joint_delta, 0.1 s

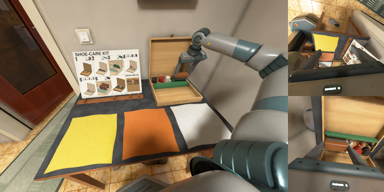R joints 119 75 -108 97 -91 87 -142, 585 -573 109, 25 -7 -97, 30 95 1, 97. L joints 116 60 -86 87 128 -99 -50, 566 336 282, 1 -50 -87, 100 1 0, 128. Torso joints 467. Head -26 41. Camera 130 -37 460, 67 -33 -66, -43 -90 0

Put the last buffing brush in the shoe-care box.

R481505496503488477500489
